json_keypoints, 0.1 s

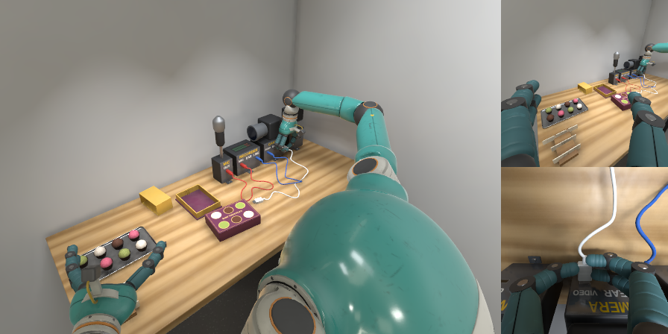R 531 -536 44, 8 -3 -100, 12 99 -2, 11, tips 0 -15 129, 12 10 129, -12 15 131. L 357 301 257, 77 -63 -7, -64 -77 -8, 126, tips 0 75 145, 12 -74 147, -12 -74 147. Base. Camera -73 439 669, 54 -65 -53, -78 -63 -2
{"right": {"points": [521.6, -532.9, 163.8, 529.5, -551.3, 44.5, 533.3, -520.8, 44.0], "thumb": [0.0, -15.4, 129.4], "index": [11.5, 9.6, 129.4], "middle": [-11.5, 15.4, 130.6]}, "left": {"points": [265.0, 377.4, 265.3, 310.7, 245.3, 251.1, 404.0, 357.2, 262.8], "thumb": [0.0, 75.1, 145.4], "index": [11.5, -74.1, 146.5], "middle": [-11.5, -74.1, 146.5]}, "base": [0.0, 0.0, 0.000]}

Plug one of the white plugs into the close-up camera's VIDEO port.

{"right": {"points": [525.1, -533.9, 163.8, 534.1, -546.9, 44.4, 536.5, -527.1, 44.1], "thumb": [0.0, 3.6, 116.4], "index": [11.5, -4.4, 121.4], "middle": [-11.5, -2.6, 121.6]}, "left": {"points": [265.6, 377.3, 265.2, 311.3, 245.2, 251.0, 404.6, 357.1, 262.6]}}
